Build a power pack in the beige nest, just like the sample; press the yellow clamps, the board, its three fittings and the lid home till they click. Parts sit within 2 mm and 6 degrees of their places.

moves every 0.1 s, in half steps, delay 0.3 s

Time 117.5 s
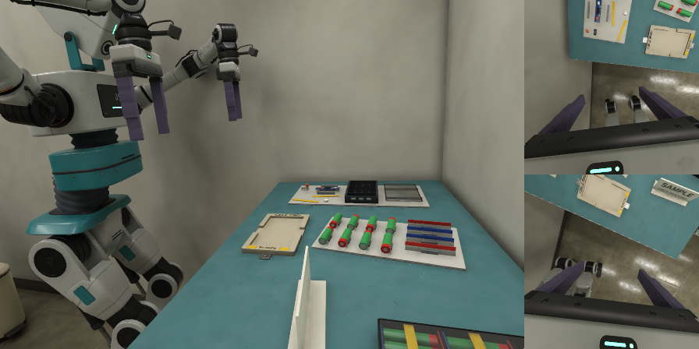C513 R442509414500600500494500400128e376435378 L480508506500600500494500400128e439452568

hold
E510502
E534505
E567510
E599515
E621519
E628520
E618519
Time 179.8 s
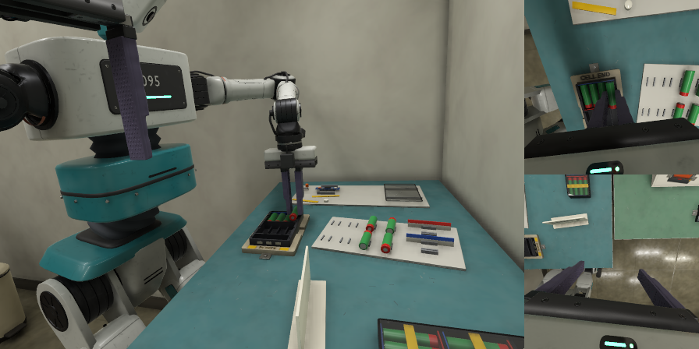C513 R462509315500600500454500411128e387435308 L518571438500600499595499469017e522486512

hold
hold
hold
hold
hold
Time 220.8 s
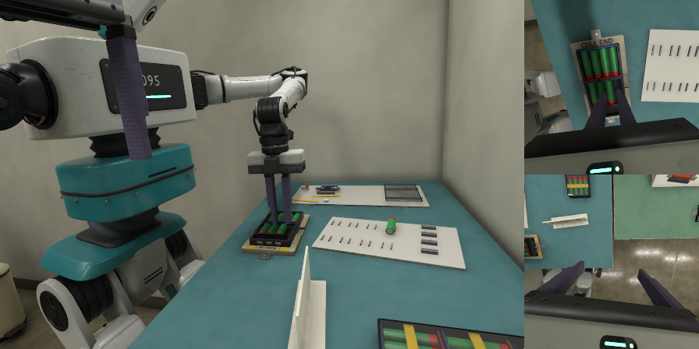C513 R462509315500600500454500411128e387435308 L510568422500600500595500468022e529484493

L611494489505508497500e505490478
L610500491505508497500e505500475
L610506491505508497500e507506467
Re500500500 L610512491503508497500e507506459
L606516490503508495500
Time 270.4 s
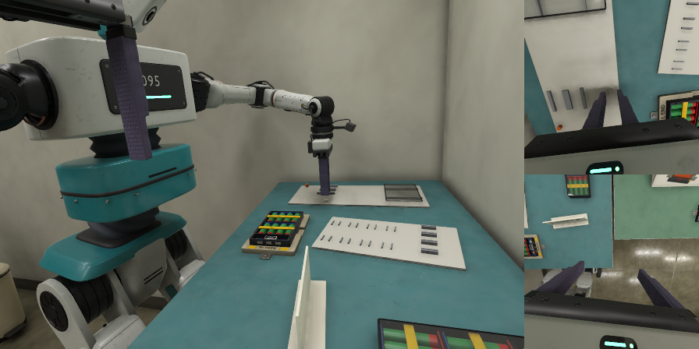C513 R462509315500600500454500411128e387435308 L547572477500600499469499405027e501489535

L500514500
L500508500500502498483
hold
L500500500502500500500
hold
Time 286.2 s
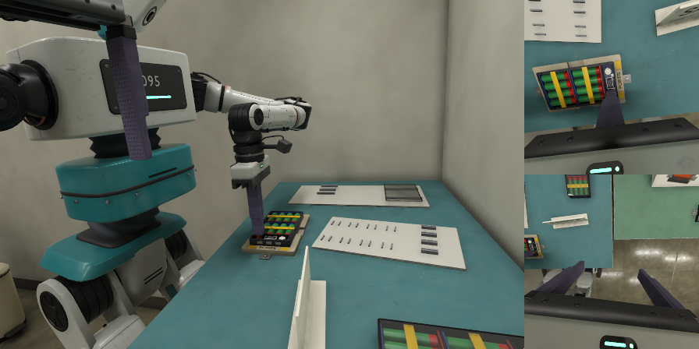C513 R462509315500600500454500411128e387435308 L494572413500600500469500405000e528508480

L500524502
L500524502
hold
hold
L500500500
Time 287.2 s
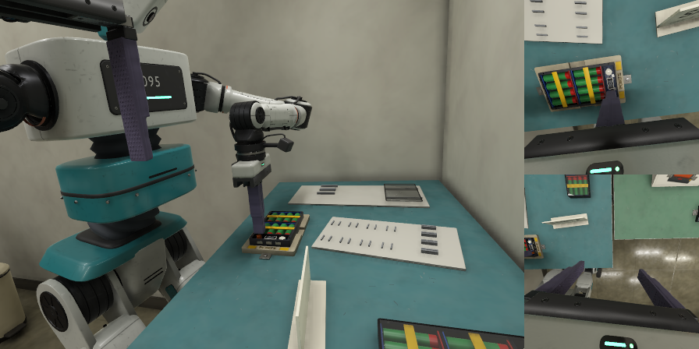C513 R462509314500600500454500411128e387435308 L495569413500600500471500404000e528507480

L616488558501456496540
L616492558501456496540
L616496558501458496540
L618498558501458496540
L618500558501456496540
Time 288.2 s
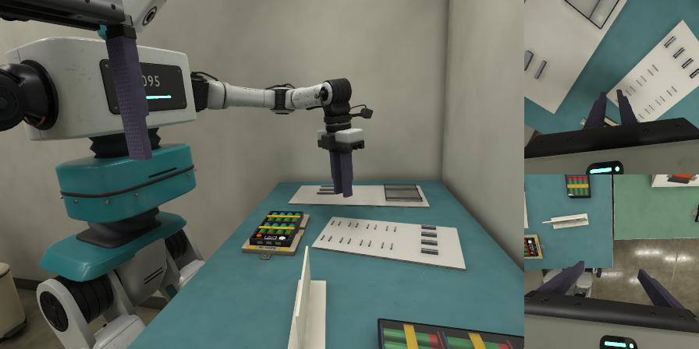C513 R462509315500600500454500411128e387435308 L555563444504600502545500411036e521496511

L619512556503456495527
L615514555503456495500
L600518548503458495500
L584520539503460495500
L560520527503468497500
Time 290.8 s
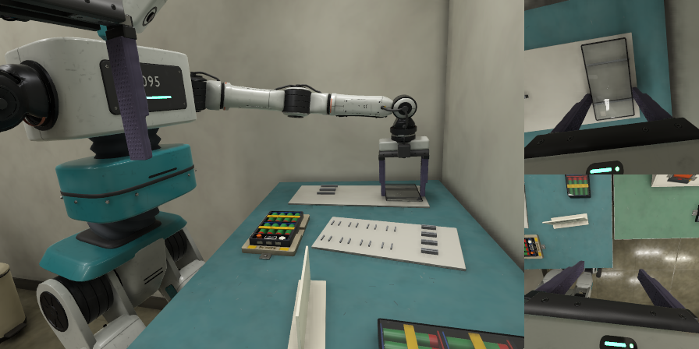C513 R462509315500600500454500411128e387435308 L604577470504599510594500465097e530499483

L500480500
L496462499
L476458489
L452462477
L427470468500498502500
L409478458
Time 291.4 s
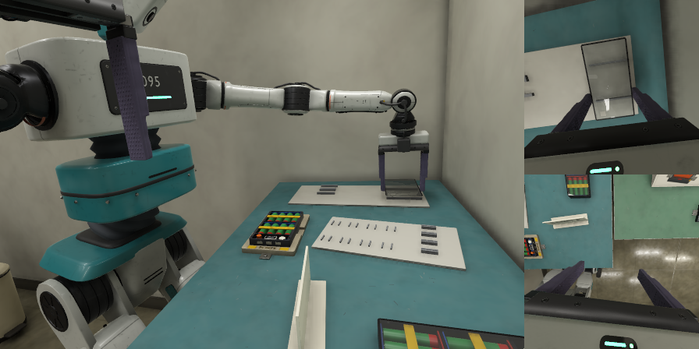C513 R462509315500600500454500411128e387435308 L603571469504599510594499465097e530497485

L398484451
L392488450
L391492448499498504500
L391494448
L391494448
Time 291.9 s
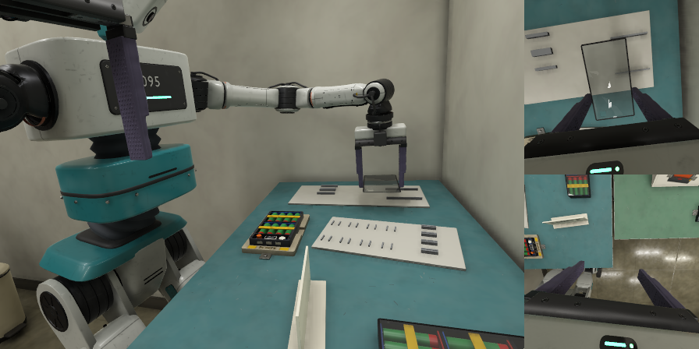C513 R462509315500600500454500411128e387435308 L581564458505599510594499465097e525496504

L391496448500498502500
L391500448
L393502446
L393504446501498504500
L391506448
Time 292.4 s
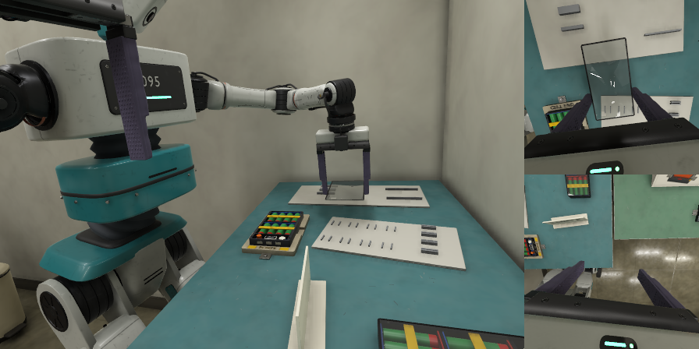C513 R462509315500600500454500411128e387435308 L551563444505599510594499467097e522497509

L393508448
L393510448
L402514452500498502500
L417518460
L439518470
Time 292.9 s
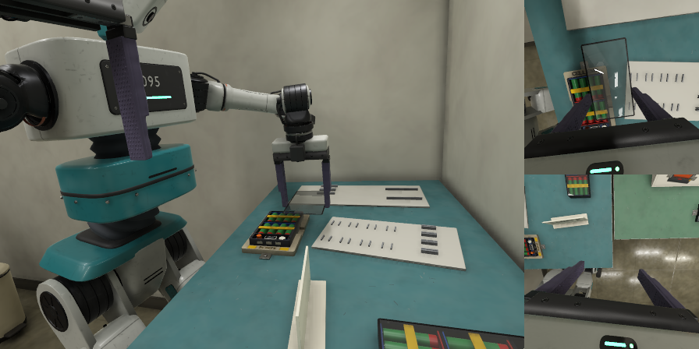C513 R462509315500600500454500411128e387435308 L522564430504599510595500468097e525501500

L461518483500500500500e502510472
L479516491
L493510494
hold
hold
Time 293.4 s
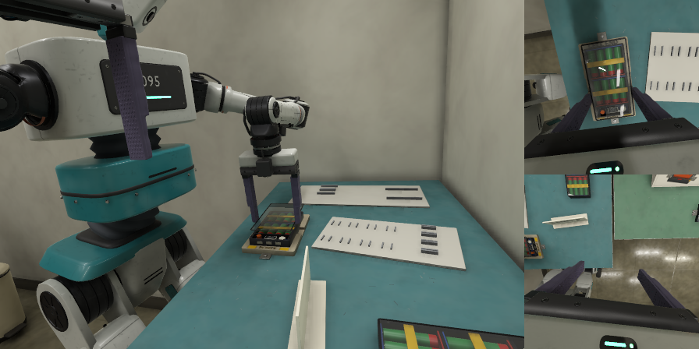C513 R462509315500600500454500411128e387435308 L505569422504599510595500469097e527507486

L500500500
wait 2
L500506500
L498512500498500500500
L498514500
L500512502
L500508502
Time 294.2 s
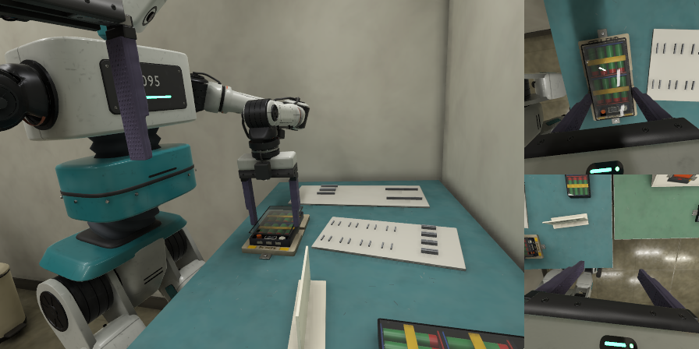C513 R462509315500600500454500411128e387435308 L504570421503599510595500469097e527508485

L500504500500500502510
L500502500500500502507
hold
hold
hold
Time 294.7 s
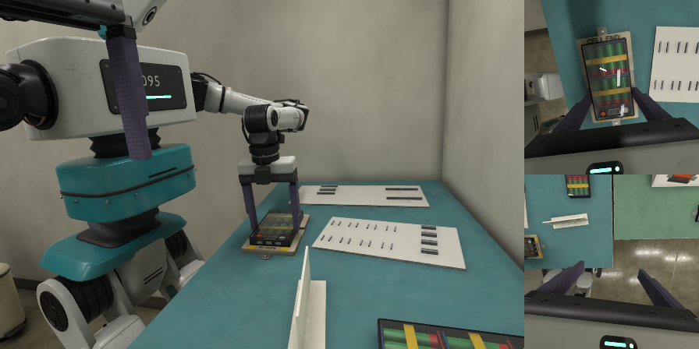C513 R462509315500600500454500411128e387435308 L504573421503600509595500469097e526509486

hold
L501500504
L509494526489500502500
L517490547480500506500
L512492537
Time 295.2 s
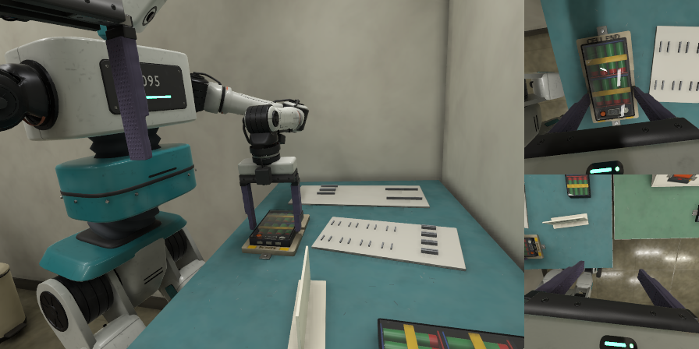C513 R462509315500600500454500411128e387435308 L504573421503600509595500469104e526509486

hold
L500498500500500500500
L500500500500500500466
hold
hold
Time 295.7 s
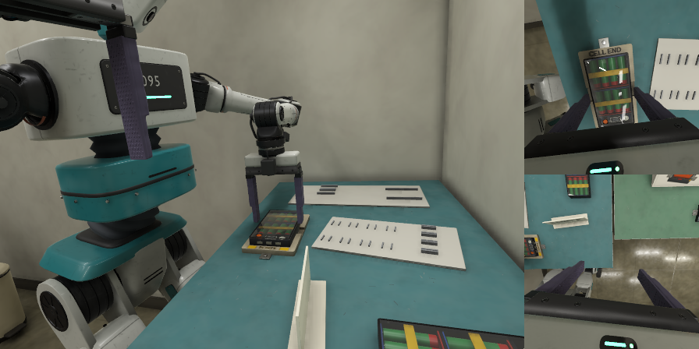C513 R462509315500600500454500411128e387435308 L506572428500600500595500469104e523506502

hold
hold
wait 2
L500502500
L500508500
L500514500
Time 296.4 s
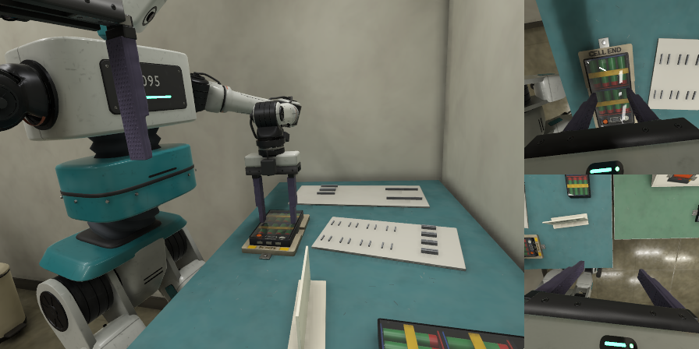C513 R462509315500600500454500411128e387435308 L506572429500600500595500469070e523506502

L500516500
L500520500
L500524500
L500524500
hold
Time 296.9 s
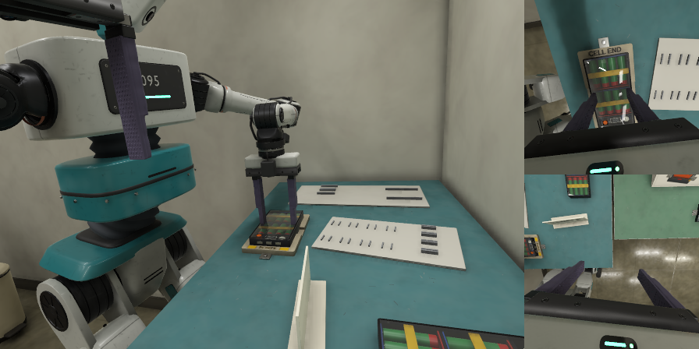C513 R461509315500600500454500411128e387435308 L506573429500600500595500469070e523507502

hold
L500500500
L500472500
L505442503
L512426511
L530424523
L547426537500500500540
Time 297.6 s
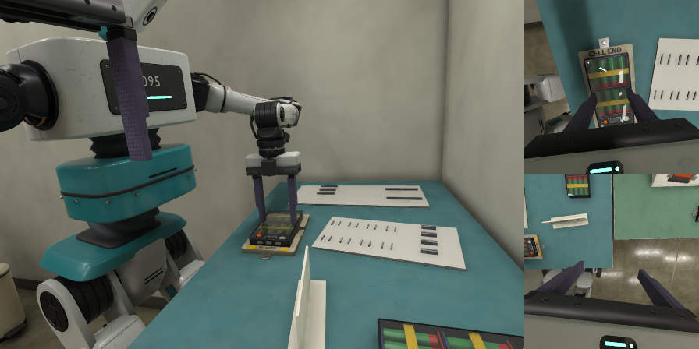C513 R462509315500600500454500411128e387435308 L506570428500600500595500469070e523506502

L559436548
L566450553
L565466549
L556480543
L542490534
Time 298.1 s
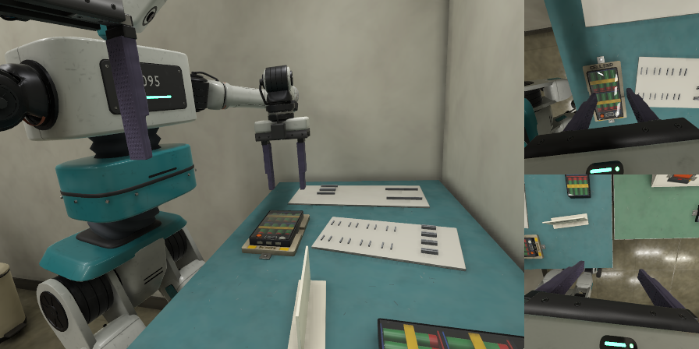C513 R462509315500600500454500411128e387435308 L516551436500600500595499469070e521496511

L528496522
L514500511
hold
hold
L500500500
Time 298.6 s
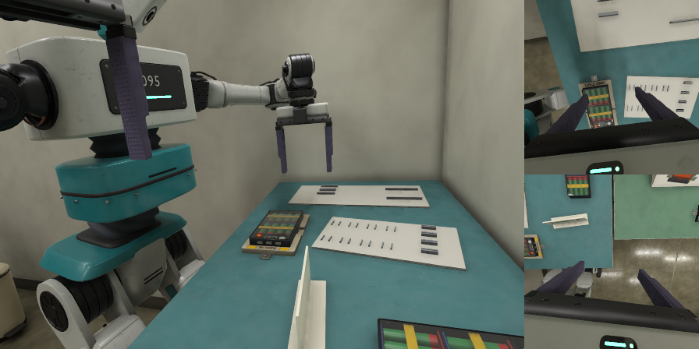C513 R462509315500600500454500411128e387435308 L529545447500600500595500469110e516492520

hold
hold
hold
hold
hold
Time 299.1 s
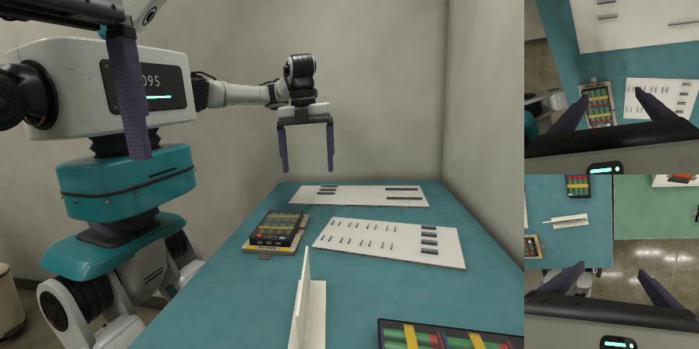C513 R462509315500600500454500411128e387435308 L530545447500600500595500469110e516492520

hold
hold
hold
hold
hold
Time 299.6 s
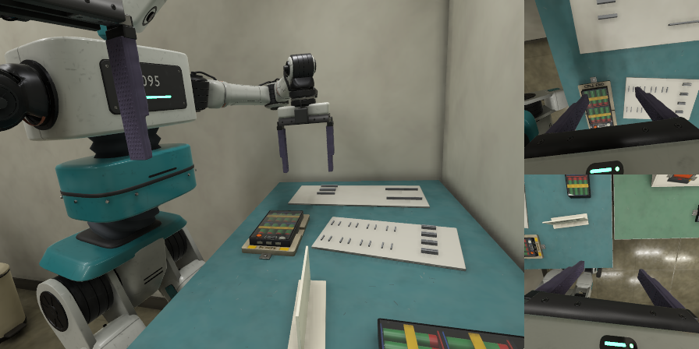C513 R462509315500600500454500411128e387435308 L530545447500600500595500469110e516492520

done
